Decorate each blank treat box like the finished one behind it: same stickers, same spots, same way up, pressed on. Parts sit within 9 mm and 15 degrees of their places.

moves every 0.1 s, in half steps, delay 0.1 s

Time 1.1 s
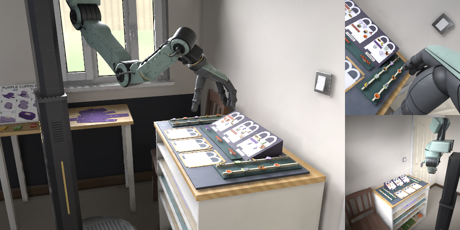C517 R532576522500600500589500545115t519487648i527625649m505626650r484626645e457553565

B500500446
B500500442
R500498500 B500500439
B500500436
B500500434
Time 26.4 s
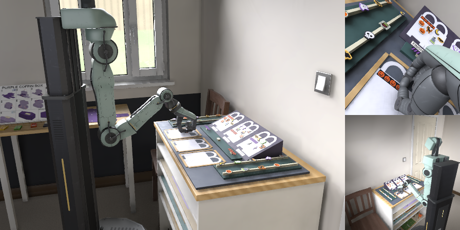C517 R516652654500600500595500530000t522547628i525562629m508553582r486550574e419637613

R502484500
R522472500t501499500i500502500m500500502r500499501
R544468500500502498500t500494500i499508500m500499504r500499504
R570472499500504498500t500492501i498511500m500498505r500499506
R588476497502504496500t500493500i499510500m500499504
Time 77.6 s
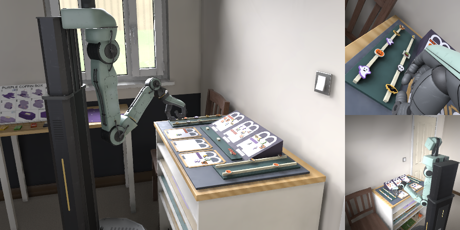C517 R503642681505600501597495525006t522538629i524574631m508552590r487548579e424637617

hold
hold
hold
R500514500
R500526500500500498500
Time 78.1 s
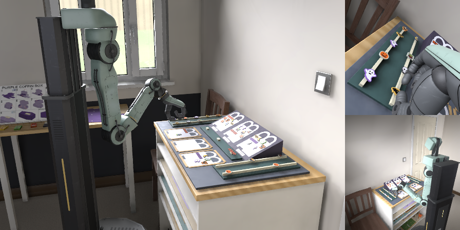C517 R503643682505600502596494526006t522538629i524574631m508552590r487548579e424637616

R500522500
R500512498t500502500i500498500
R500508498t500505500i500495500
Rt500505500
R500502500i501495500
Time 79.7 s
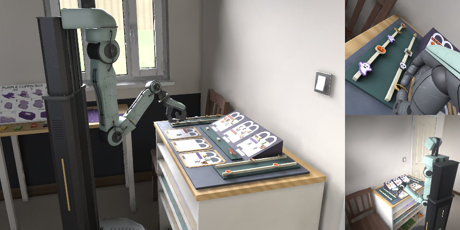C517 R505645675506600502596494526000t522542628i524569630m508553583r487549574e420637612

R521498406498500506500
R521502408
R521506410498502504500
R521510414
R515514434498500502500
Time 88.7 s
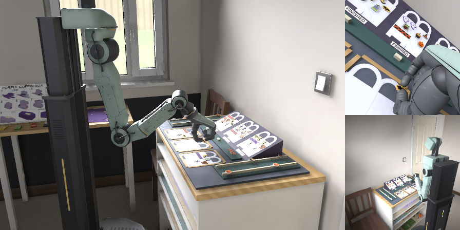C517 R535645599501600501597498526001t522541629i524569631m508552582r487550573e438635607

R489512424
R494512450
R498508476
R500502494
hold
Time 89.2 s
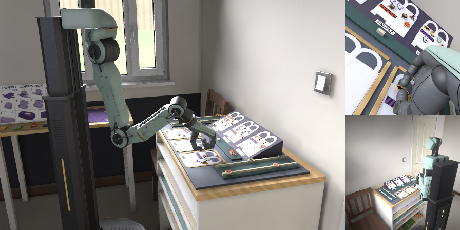C517 R533648584501600501597499525001t522541629i524569631m508552582r487550573e439635604

hold
R500510502
R500518504498498500500
R498516504
R498510502t501502499i500499499
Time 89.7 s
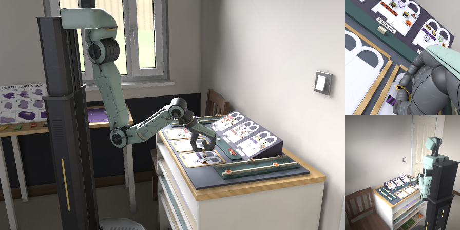C517 R533650584500600500597500526001t522541629i524569631m508552582r487550573e437635605

R500506500t500501500i500499500
Rt500499500i500501500
R500496500
R500492500t500502499i500499499m499500507r500499506
R500492498t501503499i501497499m500500505r500499504
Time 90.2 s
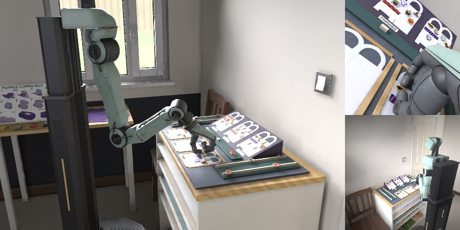C517 R533651584500600500597500526002t522540629i524570631m508552583r487550574e437635605

R498496498t500502500i500499500m500500506r500499505
R498498498t500504501i500496501
R498500498t500504501i500496501
Rt500504500i501495500
R500502500t500504500
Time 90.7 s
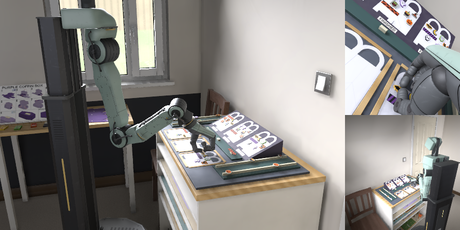C517 R532650584501600500597500526000t522545629i525566631m508552590r487548580e438635605

R500510500t500504500
R500516500t500501499i500498499m500501499
Rt500501498i500497498m500500497r500500497
R498508500i500497499m500500496r500500496
Rm500500496
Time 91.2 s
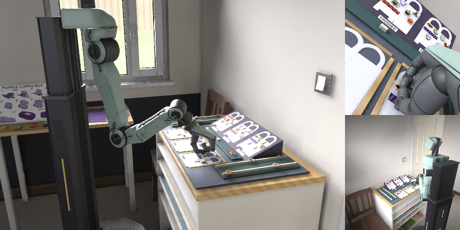C517 R532651584501600500597499526000t522547628i525562630m508552588r487548578e437635605

Rm500500496r500501497
hold
Rm500500498r500501498
hold
hold
R498496498
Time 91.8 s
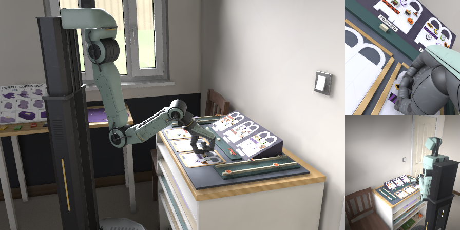C517 R532651584501600500597499526000t522547628i525562629m508553583r487550574e437635605

R504486498t501502500
R526474492t501499500i500502500m500500501r500499501
R550468486t500495500i499508500m500499504r500499504
R578472477502500498500t500492501i499512500m499500506r500499506
R596476469502500496500t500493501m499500505
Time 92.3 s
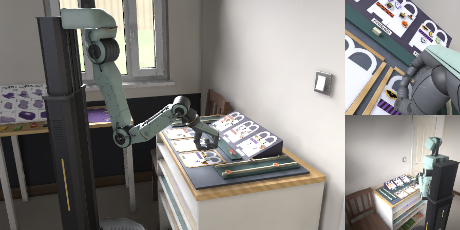C517 R540646581501600500597499526000t522544628i525567630m508552585r487549576e448632600

R602482467500500494500
R598488469t500498500
R576498477500500496500i499501500
R548506486
R522506492498502496500
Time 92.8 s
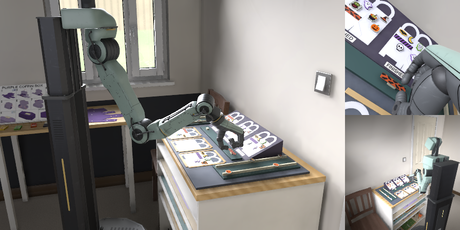C517 R565643574503600501596497526007t522538629i524575630m507552589r487548580e466624592

R506502498
R500502500500500498500
hold
hold
R498512500
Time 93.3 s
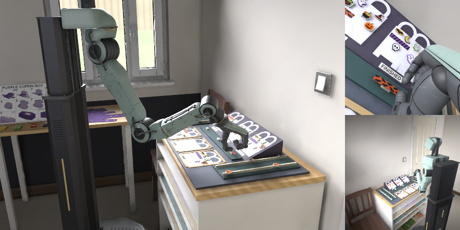C517 R567644573504600501596496526007t522538629i524575630m507552589r487548580e466624593

R496522500
R498520500502500498500
R500512500
R500508498
hold
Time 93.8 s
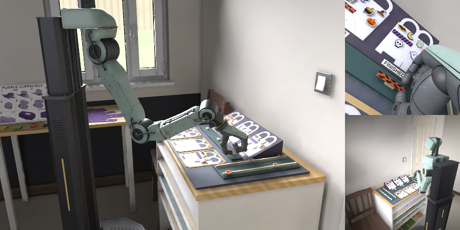C517 R566648573505600502596495526007t522538629i524575630m507552589r487548580e463625593

hold
Rt500502500i500499500
Rt500505500i501495500
Rt500505500
Ri500495500
Rt500503500i500496500
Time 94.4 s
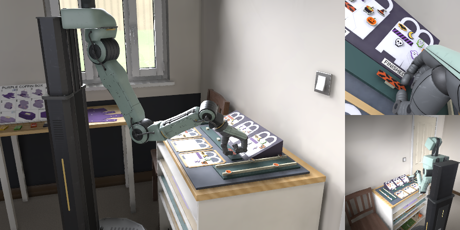C517 R566648573505600502596495526001t522542629i524571631m507552589r487548580e463625593

Rt500498500i500499500
Rt500498499i500499499m500500499r500500499
Rr500500498
Rm500500498
Rt500501500i500498499r500500498
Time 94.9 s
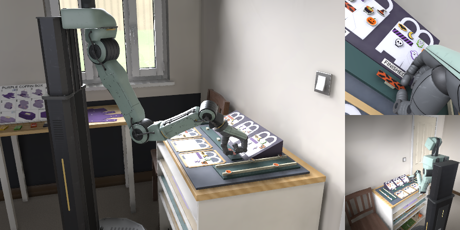C517 R566648573505600502596495526001t522541628i524570631m508552588r487549578e463625593

hold
Rm500500499
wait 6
Ri500499500
hold
hold
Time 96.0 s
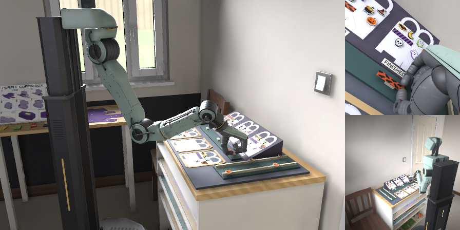C517 R566648573505600502596495526000t522542628i524570631m508552586r487549577e463625593

hold
hold
Ri500498499
hold
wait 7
R500498500
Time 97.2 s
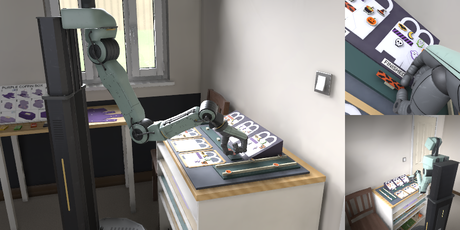C517 R566648573505600502596495526000t522542628i524569631m508552586r487549577e463625593

R500496500
R500494500
R500494500
R500494500i500499500
R500494502
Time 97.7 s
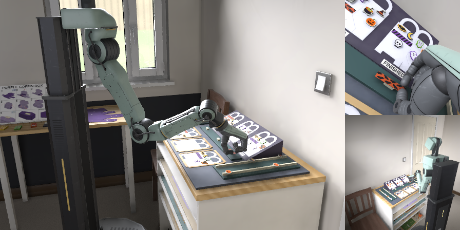C517 R566647573505600502596495526000t522542628i524568630m508552586r487549577e464625593

R500492502t500501500
R500490500
R496486502
R478484514498500500500
R458486528496500500500
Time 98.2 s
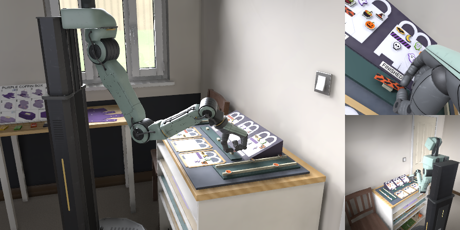C517 R565644574505600501596494526000t522543629i524568631m508552586r487549577e463626594

R438490545494500500500
R424494555492500502500
R418498557490500502500
R416502559490500502500
R416504559490500502500
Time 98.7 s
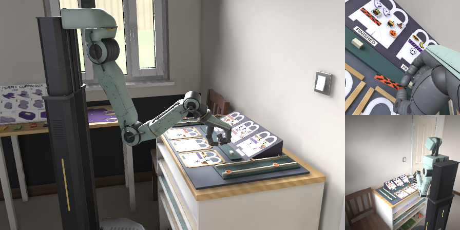C517 R546642587506600493597496526000t522543629i524568631m508552586r487549577e446634604

R418504559492498502500
R418504559492498502500
R418506557492500502500
R418510557492500500500
R424512553492498500500
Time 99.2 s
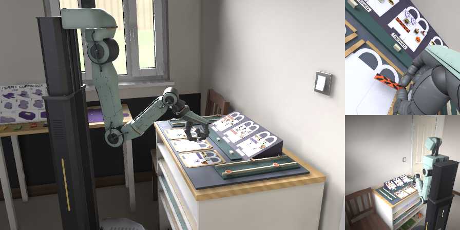C517 R523643602506599484596499526000t522543629i524568631m508552586r487549577e421637613

R442514540
R464516524500500502500
R484512510
hold
R500500502
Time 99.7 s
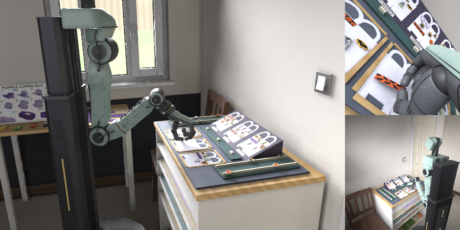C517 R512646610506598482596500527000t522543629i524568631m508552586r487549577e409636614

hold
hold
R500500502500504500500
R500502504500508500500
R500508504500506500500
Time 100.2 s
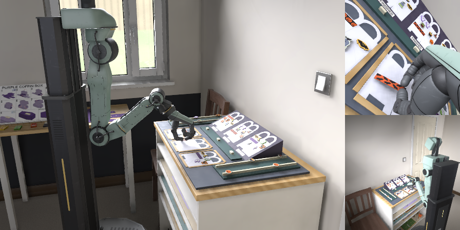C517 R512646611505598482597500525000t522543629i524568631m508552586r487549577e409636614

R500512500
R500514498
R500514498
R500512498
R500510498
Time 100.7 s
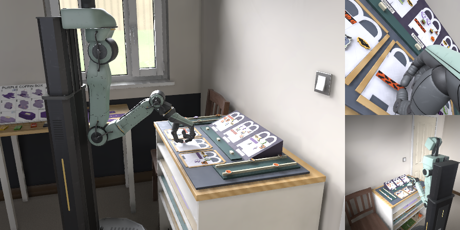C517 R512649610504598482597500523000t522543629i524568631m508552586r487549577e407636614

R500508498
R500506500
hold
Rt500499500i500501500
hold
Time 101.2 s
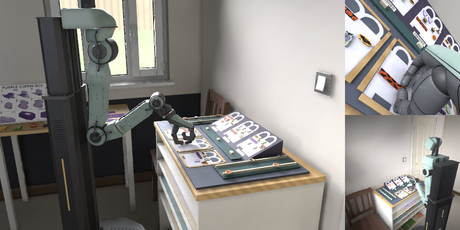C517 R512651610505598482597500523000t522543628i524568631m508552586r487549577e406636614

Rt500498500i500502500
Rt500498500
Rt500499500i499502500
Ri499503501
R500500500
hold
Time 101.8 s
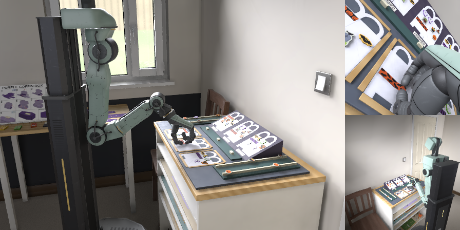C517 R512651610505598482597500523001t522541629i524570630m508552586r487549577e406636614

R498500498
hold
R500500500
hold
hold
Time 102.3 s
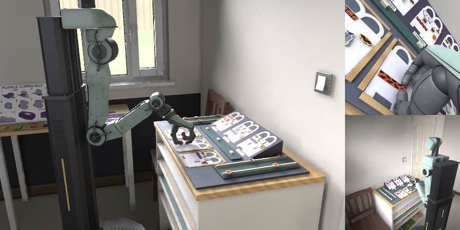C517 R511651610505598482597500523002t522541629i524572631m508552586r487549577e406636614

hold
Rt500498500i499503500
R498500498i499504500
Rt500498500
R498500498
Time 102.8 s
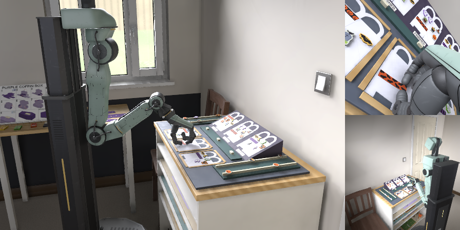C517 R511651610505598482597500523005t522539628i524575631m508552586r487549577e405636614

R500500496m500500501r500500501
R500500496
R500502496i500499500
R500502496m500500501r500500501
R500500496
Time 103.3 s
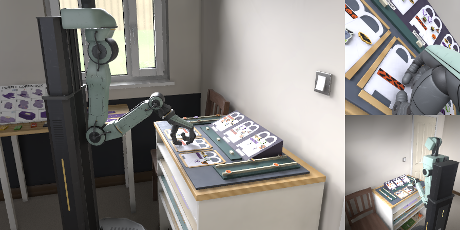C517 R511651609505598482597500523006t522538628i524575630m508552587r487549578e405636615

hold
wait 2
R502500498
R504500494i500499500
R504500490
R502500490
